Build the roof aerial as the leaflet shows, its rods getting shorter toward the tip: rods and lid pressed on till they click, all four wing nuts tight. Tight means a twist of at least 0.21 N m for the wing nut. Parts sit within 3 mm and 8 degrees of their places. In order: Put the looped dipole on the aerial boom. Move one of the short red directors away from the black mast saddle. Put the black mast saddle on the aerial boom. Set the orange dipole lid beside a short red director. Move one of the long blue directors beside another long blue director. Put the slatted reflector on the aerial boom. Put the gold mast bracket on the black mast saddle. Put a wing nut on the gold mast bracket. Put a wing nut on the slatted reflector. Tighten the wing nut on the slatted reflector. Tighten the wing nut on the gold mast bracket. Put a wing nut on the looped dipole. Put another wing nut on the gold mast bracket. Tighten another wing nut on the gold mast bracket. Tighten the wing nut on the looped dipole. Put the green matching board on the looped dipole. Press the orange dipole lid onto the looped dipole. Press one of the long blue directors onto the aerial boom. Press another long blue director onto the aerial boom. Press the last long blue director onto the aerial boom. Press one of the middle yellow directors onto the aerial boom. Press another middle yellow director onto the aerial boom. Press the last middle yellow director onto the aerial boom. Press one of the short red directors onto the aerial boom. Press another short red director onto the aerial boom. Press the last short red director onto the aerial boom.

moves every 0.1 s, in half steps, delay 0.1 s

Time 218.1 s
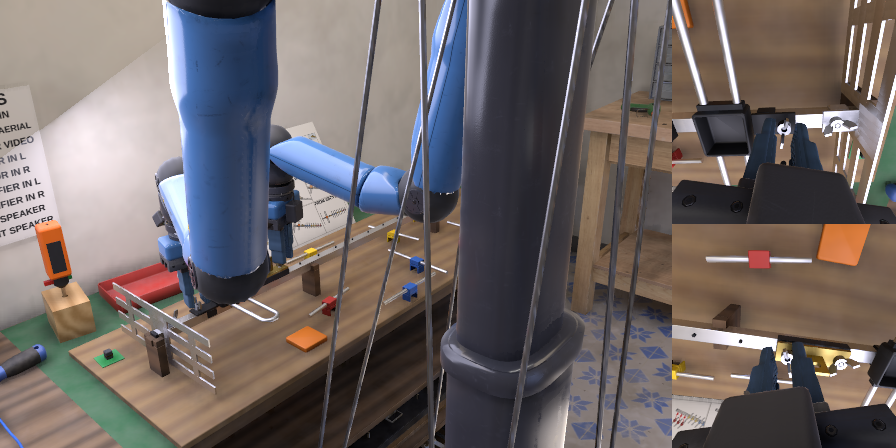C522 R467634533500600500458500409018e533586490 L431638499500600500416500446019e463584426

R498460500500474500500 L500476500500474500500
R498478500500426500500 L500488500500426500500
R500494500500394500500 L500498500500394500500
R500500500500386500500 L500500500500386500500
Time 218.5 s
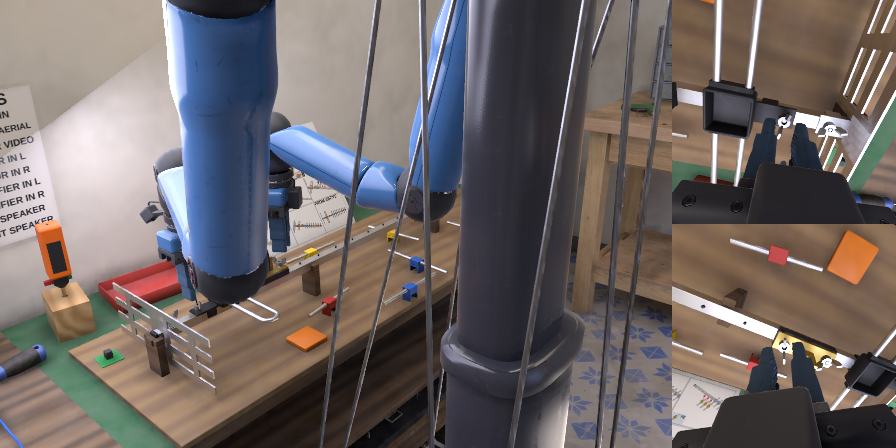C522 R467628533500600500494500400018e532586490 L431634499500600500441500419019e463584426

R500500500500384500500 L500500500500384500500
R498500500500384500500 L500500500500384500500
R498500500500384500500 L500500500500384500500
R500500500500384500500 L500498500500384500500
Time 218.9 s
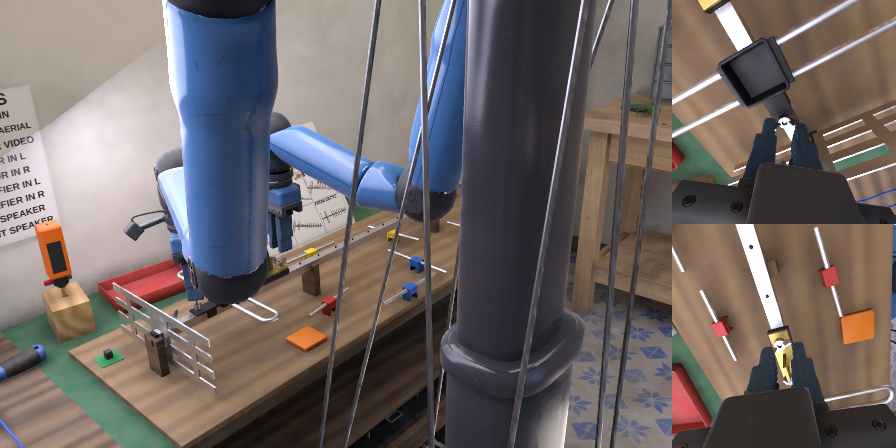C522 R466628533500600500574500432018e532586490 L431634499500600500526500403019e463584426

R500500500500384500500 L500498500500384498500
R500500500500384500500 L500500500500384498500
R500500500500384500500 L500500500500384500500
R500498502500384500500 L500500500500384500500
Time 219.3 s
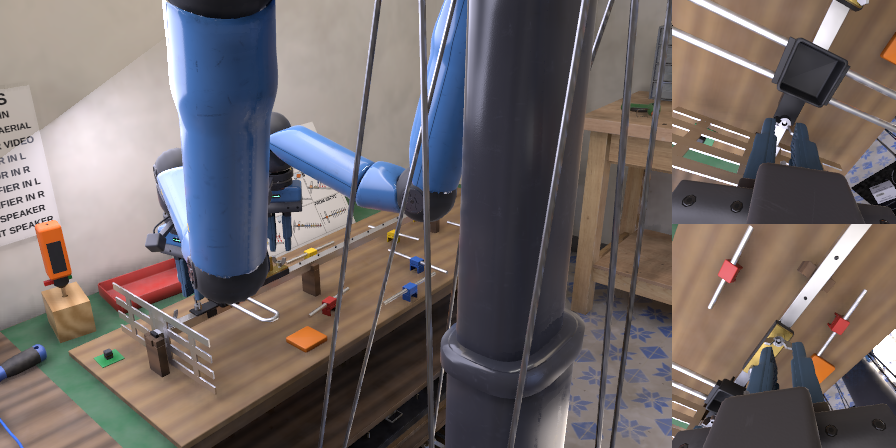C522 R466628533500600500599500515018e532586490 L431634499500600500591500459019e463584426

R500498500500384500500 L502500498500384500500
R500500500500384500500 L500500498500384500500
R500500500500384500500 L500498500500384500500
R498500500500384500500 L500498500500384498500
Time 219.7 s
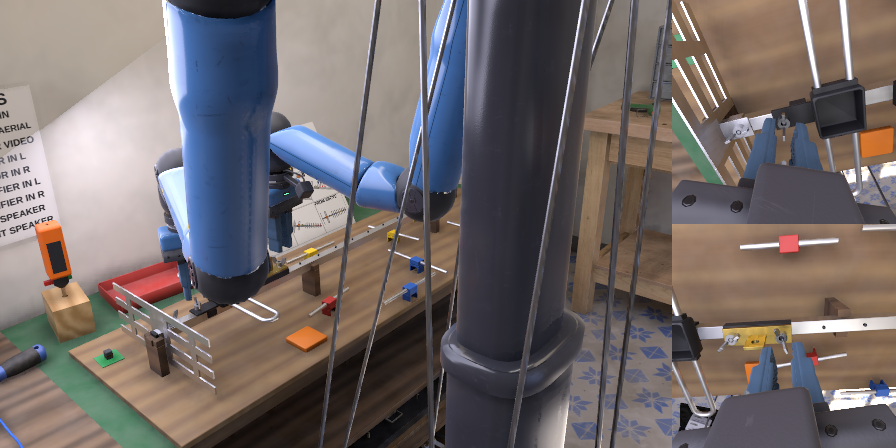C522 R466628533499600500551501586018e532586490 L431634499500600500589500545019e463584426

R498500500502384500500 L500500500500384498500
R500500500502384500500 L500500500500384500500
R500498500500384498500 L500500500500384500500
R500498500500384498500 L500500500500384500500
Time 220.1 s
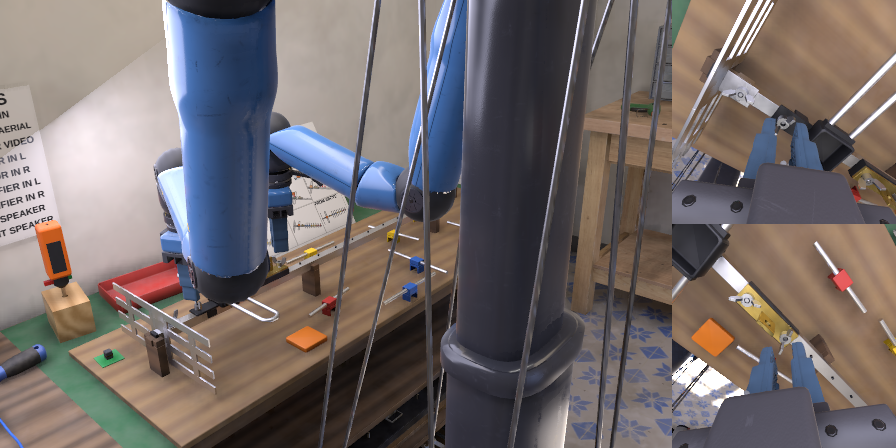C522 R466628533500600500465500594018e532586490 L431634499500600500521500598019e463584426

R500500500500384500500 L500500500500384500500
R500500500500384500500 L502498500500384500500
R500500500500384500500 L502498500500384500500
R500500500500384500500 L500500500500384500500
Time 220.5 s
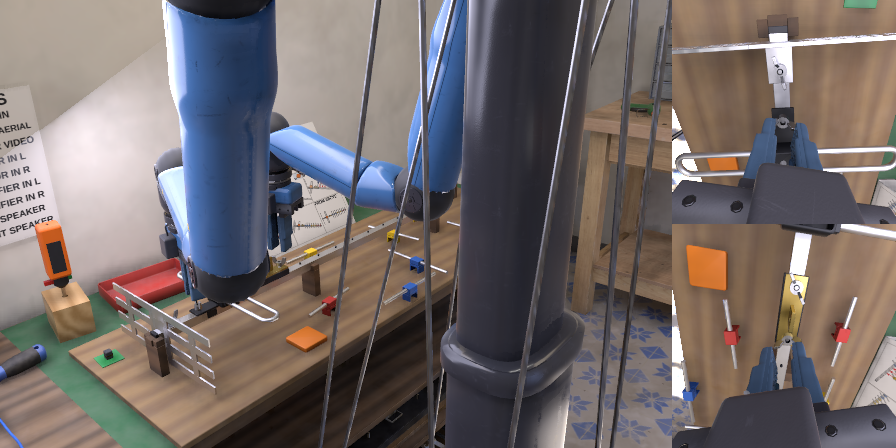C522 R466628534500600500405500532018e531585491 L431634499500600500437500578019e463584426

R500500500500384500500 L500500500500384500500
R500498500500382500500 L500500500500382500500
R498498500500398500500 L500500498500398500500
R498500500500426502500 L500498498502426500500
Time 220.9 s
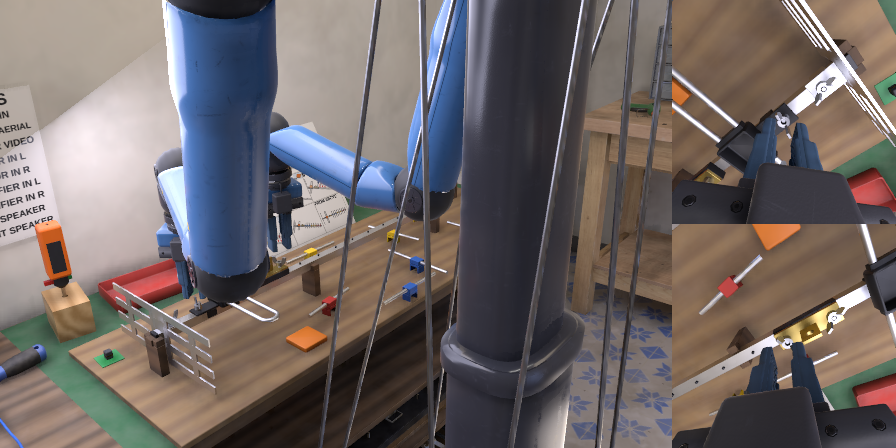C522 R466628534500600500415500447018e531585491 L431634499500600500400500501019e463584426

R500508500500456502500 L500500500502456500500
R500520500500482500500 L500506500500482500500
R500526500 L500512500
R500526500 L500518500
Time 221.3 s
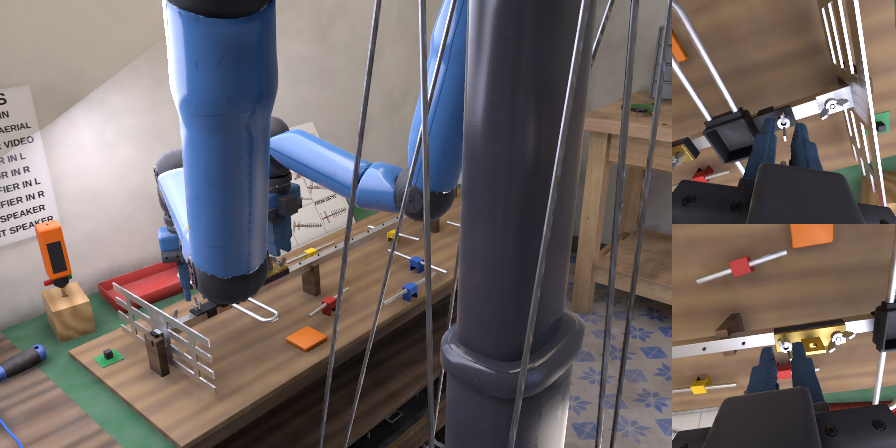C522 R466631534500600500433500426018e531585490 L431635499500600500404500473019e463584426

R500518498 L500518500
R500508498
hold
hold
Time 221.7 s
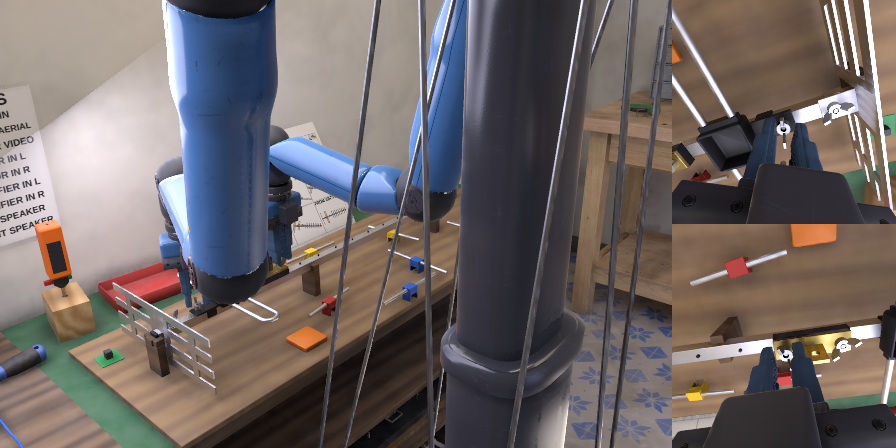C522 R466634534500600500433500426018e532586490 L431638499500600500404500474019e463584426

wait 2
R498500502500500500489 L500500498500500500488
R495500503500502500500 L500500498500502500500
R495498503500518500500 L500500500500518500500
R498498502500538500500 L500500500500538500500
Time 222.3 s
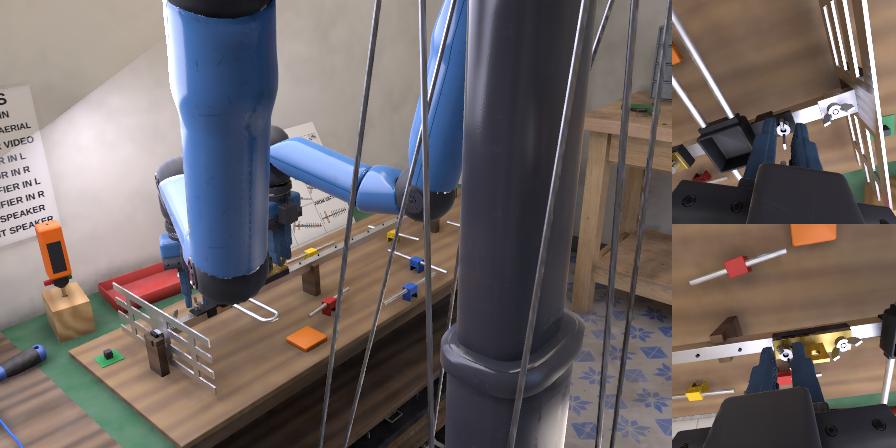C522 R465634534500600500432500426014e531586490 L431638499500600500403500474013e463584426

R502500500500568500500 L500500500500568500500
R502500500500594500497 L500500500500594500500
R502500500500606500500 L500500500500606500500
R500500500500608500504 L500500500500608500500
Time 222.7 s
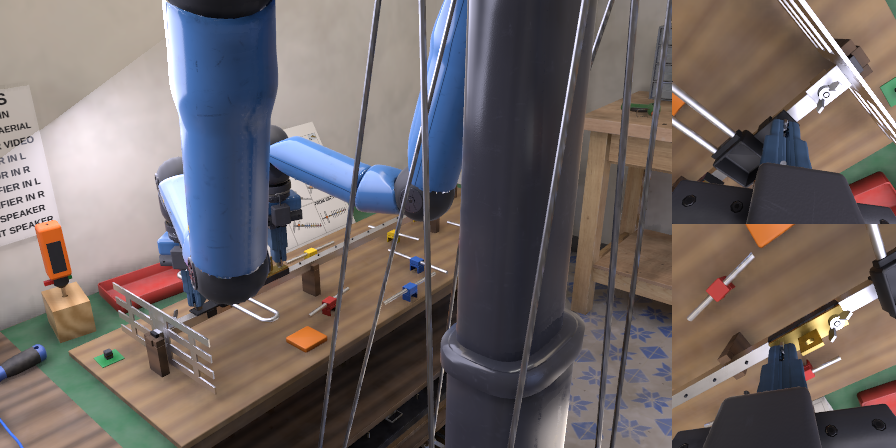C522 R465634534500600500406500467002e531585490 L431638499500600500403500523004e463584426

R500500500500608500500 L500500500500608500500
R500500500500608498500 L500500500500608500500
R500500500500608500500 L500500500500608500500
R500500500500610500500 L500500500500610500500
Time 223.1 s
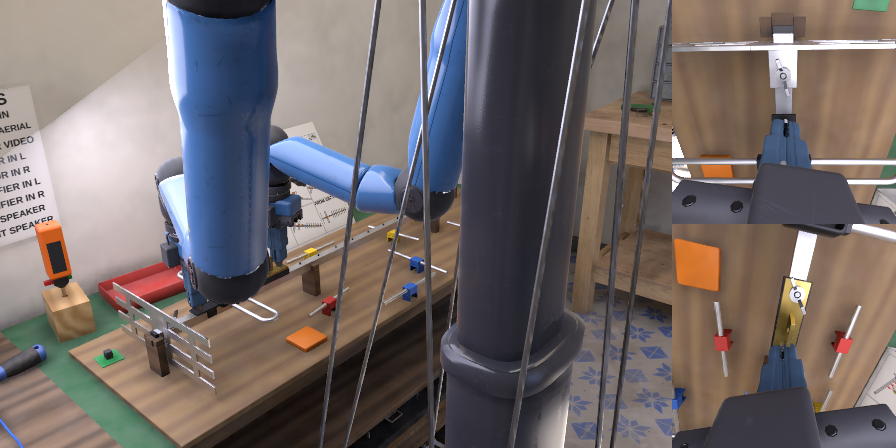C522 R465634534500600500412500547003e531585490 L431638499500600500451500587004e463584426

R500500500500610500500 L500500500500610500500
R500500500500608500500 L500500500500608500500
R500500500500608500500 L500500500500608500500
R500500500500608500500 L500500500500608500500
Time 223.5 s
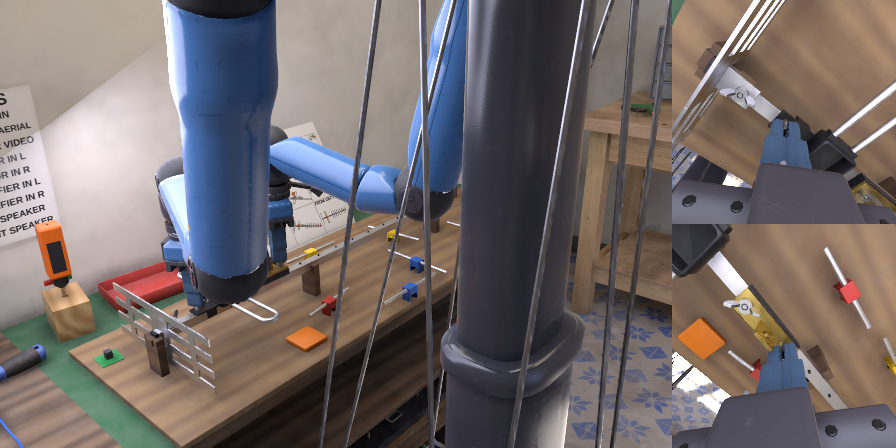C522 R465634534500600500476500597003e531585490 L431638499500600500532500595004e463584426

R500500502500608500500 L500500500500610500500
R500500502500608500500 L500500500500610500500
R500500502500608500500 L500500500500608500500
R500500500500610500500 L500500500500608500500
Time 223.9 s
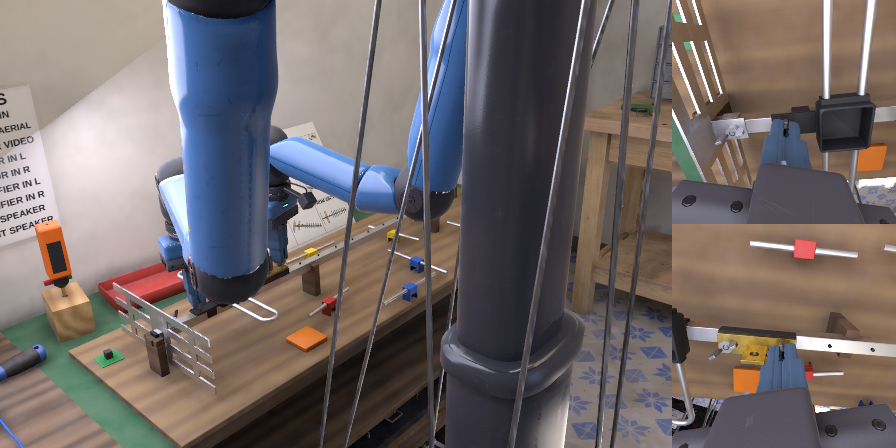C522 R465634534500600500555500583003e531585490 L431638499500600500592500540004e463584426

R500500500500610500500 L500500500500608500500
R500500500500608500500 L500500500500608500500
R500500500500608500500 L500500500500608500500
R500500500500608500500 L500500500500608500500
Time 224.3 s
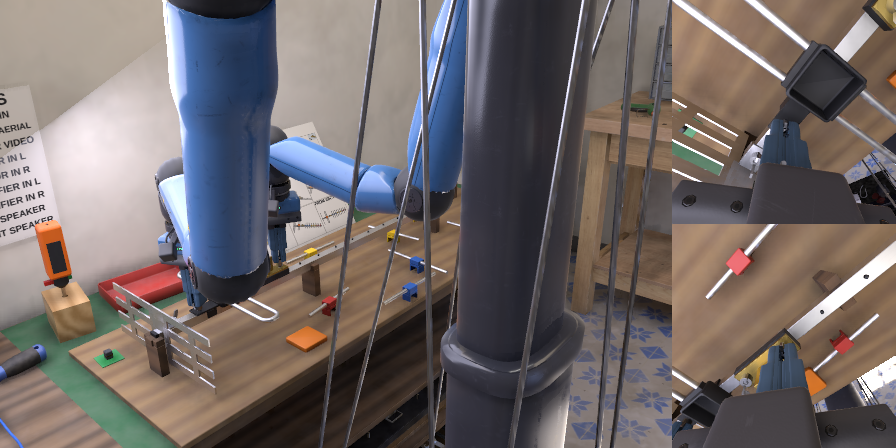C522 R465634534500600500599500515003e531585491 L431638499500600500591499459004e463584426

R500500500500608500500 L500500500502610500500
R502500500500608500500 L500500500502610500500
R504500503500608500500 L500500500500608502500
R506500503502608500500 L500500500500608502500
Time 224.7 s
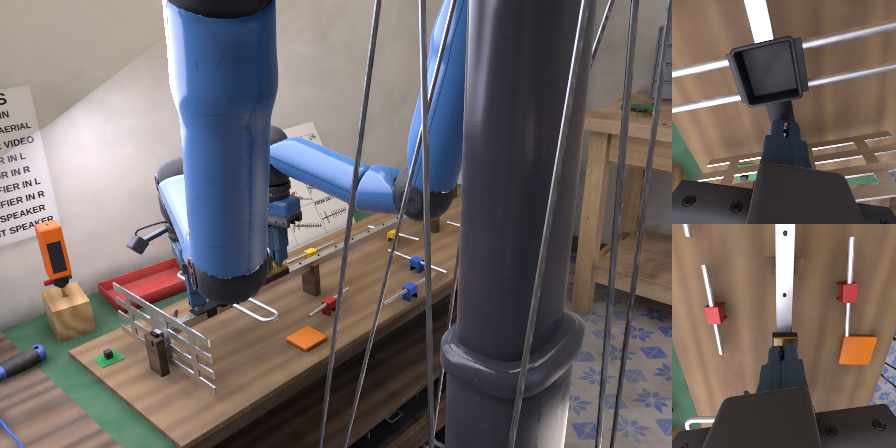C522 R465634534500600500578500437003e531585491 L431638499501600500531500405004e463584426

R506500501502610500500 L500500500500608500500
R506500499500610500500 L500500500500608500500
R507500495500608500500 L500500500500608500500
R505500495500600500500 L500500500500602500500
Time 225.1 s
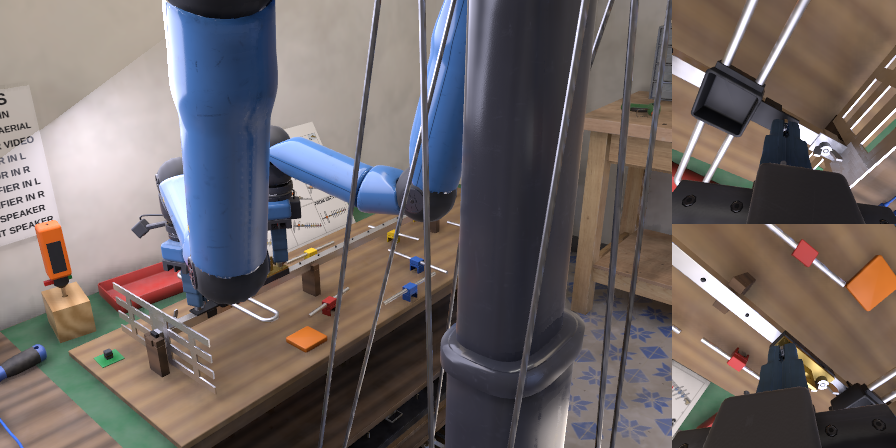C522 R466635534500600500506500400003e532586490 L431638499500600500451500413004e463584426

R505500497500562500500 L500500500500562500500
R502500498500522500500 L500500500500522500500
hold
R502500500
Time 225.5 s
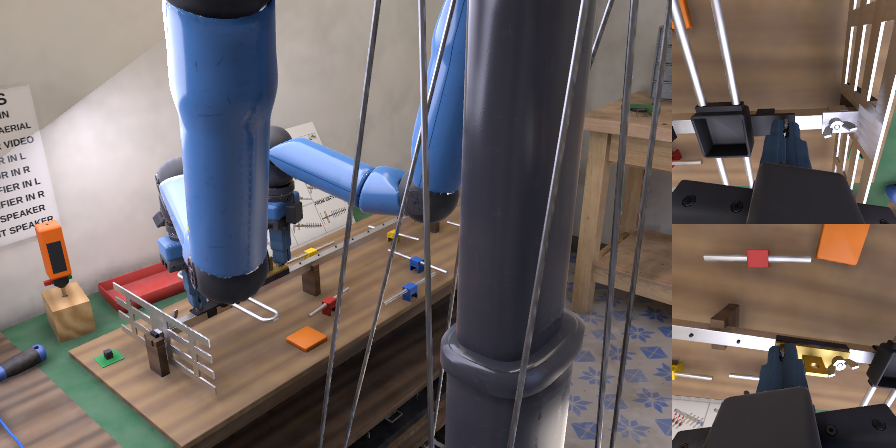C522 R467635533500600500458500409003e533586489 L431638499500600500415500447004e463584426

hold
hold
R500500500500500500515 L500500500500500500517
hold
hold
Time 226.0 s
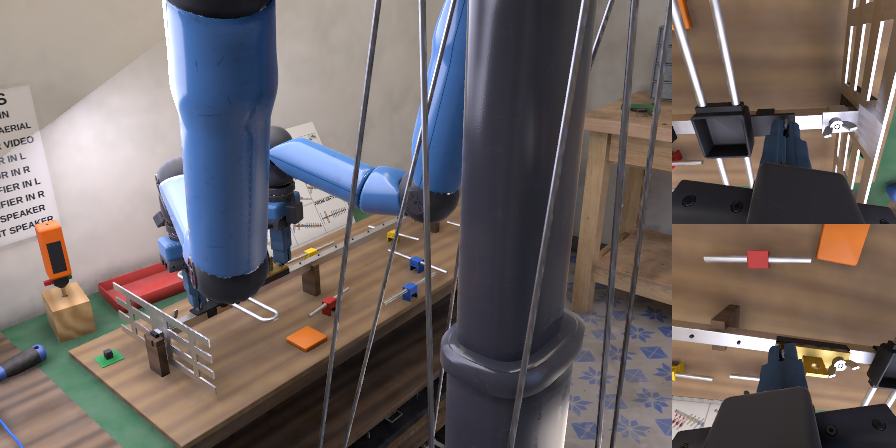C522 R467635533500600500458500409005e533586489 L431638499500600500415500447004e463584426

hold
hold
hold
R500486498 L500490498
R500462498 L500476498
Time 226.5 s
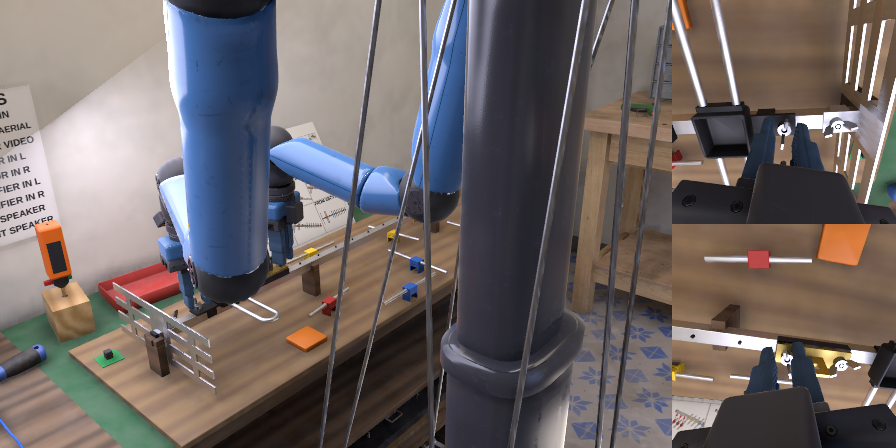C522 R467635533500600500458500409018e533586489 L431638499500600500415500447021e463584426

R498460500500472500500 L500476500500472500500
R498478500500426500500 L500488500500426500500
R500494500500396500500 L500498500500394500500
R500500500500386500500 L500500500500384500500
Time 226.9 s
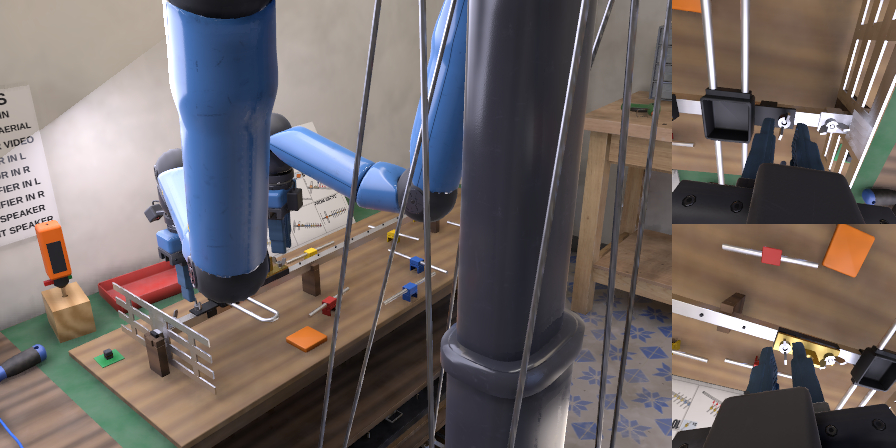C522 R467628533500600500484500401018e532586490 L431634499500600500432500426021e463584426

R500500502500384500500 L500500500500384500500
R498500502500382500500 L500500500500384500500
R498500500500384500500 L500500500500384500500
R500500500500384500500 L500500500500384500500
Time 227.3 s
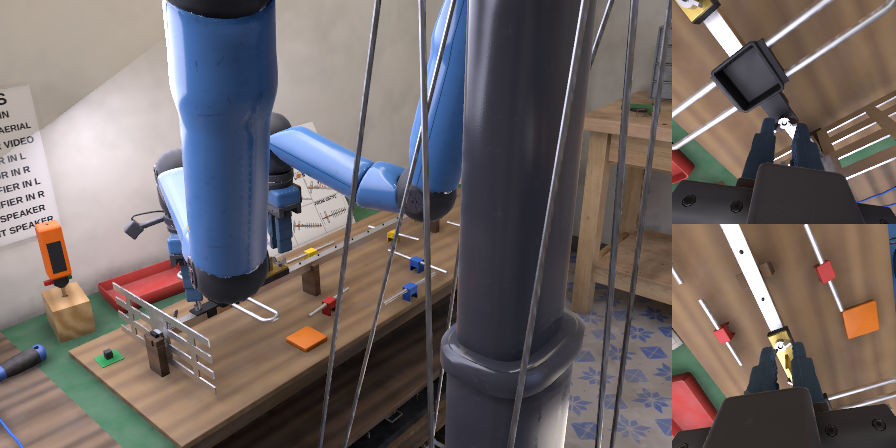C522 R467628533500600500566500425018e532586490 L431634499500600500515500401021e463584426

R500500500500384500500 L500500498500384500500
R500498500500384500500 L500500498500384500500
R500498500500384500500 L500498500500384500500
R500500500500384500500 L500498500500384500500
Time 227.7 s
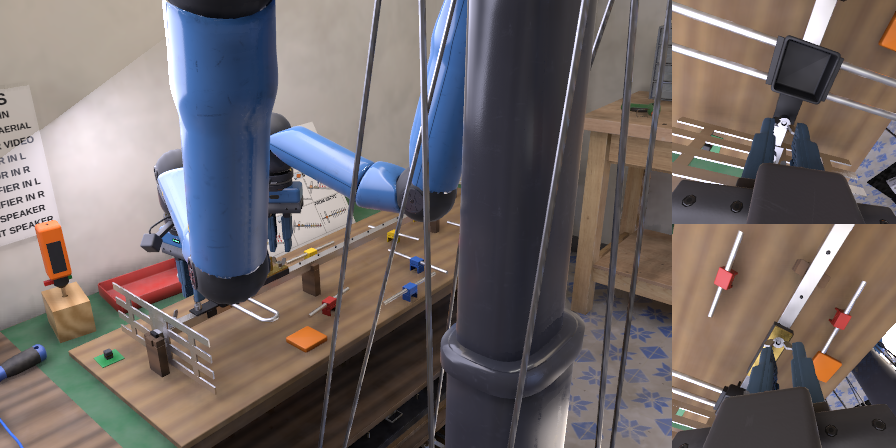C522 R466628533500600500600500504018e532586490 L431634499500600500586500449021e463584426

R500500500500384500500 L500500500500384500500
R498500500500384500500 L502500500500384498500
R498500500500384500500 L502500500500384498500
R500498500500384500500 L500500500500384500500
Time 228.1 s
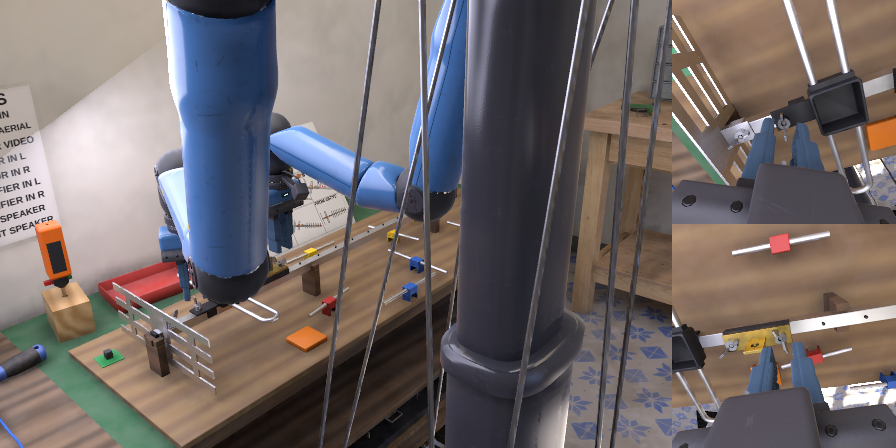C522 R466629533500600500560500580018e532586490 L431634499500600500594500535021e463584426

R500498500502384500500 L500500500500384500500
R500500500502386500500 L500498500500384500500
R500500500500384500500 L500498500500384500500
R500500500500384500500 L500500500500384500500
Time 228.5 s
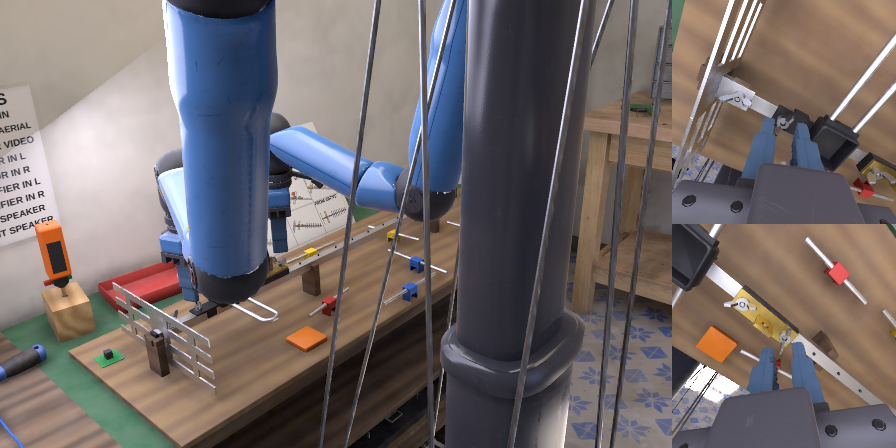C522 R466628533500600500476500597018e532586490 L431634499500600500532500595021e463584426

R500500500500384500500 L500500500500384500500
R500500500500384500500 L500500500500384500500
R500498500500384500500 L500500500500384500500
R500498500502384500500 L500498498500384500500
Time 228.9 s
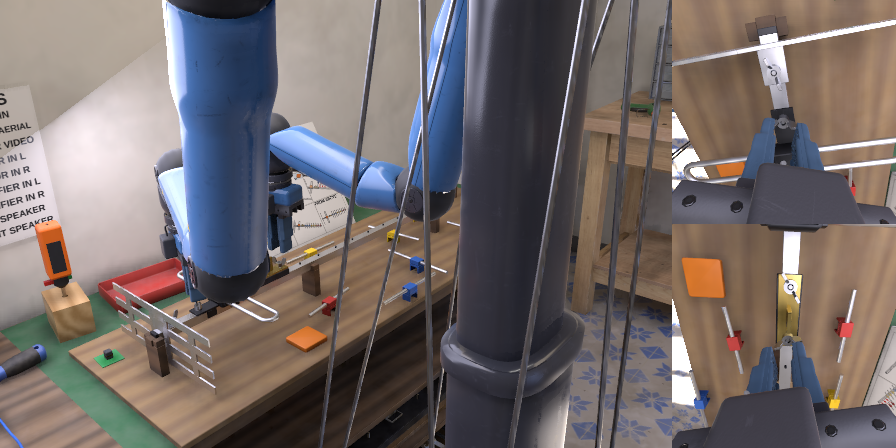C522 R466629534500600500409500542018e531585490 L431634499500600500446500584021e463584426

R498500500502384500500 L500498498500384500500
R500500500500384500500 L500500500500384500500
R500498500500400500500 L500500500500400500500
R500500500500426500500 L500500500500426500500
